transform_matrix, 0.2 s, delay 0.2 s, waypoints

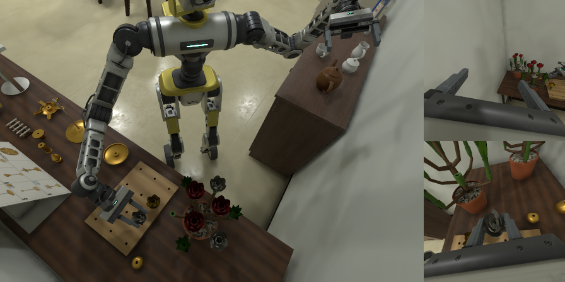R 569 -303 148, 54 61 -58, 74 -67 -1, 39. L 319 421 559, 91 -41 -10, -42 -83 -36, 110. Base. Camera 733 -157 918, -45 20 -87, 26 96 8
right matrix: 0.392 0.743 0.543 0.569 0.428 -0.670 0.607 -0.303 0.814 -0.006 -0.581 0.148; gripper: 0.039
left matrix: -0.066 -0.418 0.906 0.319 -0.368 -0.834 -0.411 0.421 0.927 -0.361 -0.099 0.559; gripper: 0.110
base: 0.000 0.000 0.000

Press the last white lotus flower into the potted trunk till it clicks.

right matrix: 0.379 0.756 0.534 0.579 0.429 -0.655 0.623 -0.253 0.820 -0.007 -0.572 0.233; gripper: 0.036
left matrix: -0.066 -0.418 0.906 0.318 -0.368 -0.834 -0.411 0.421 0.927 -0.361 -0.099 0.560
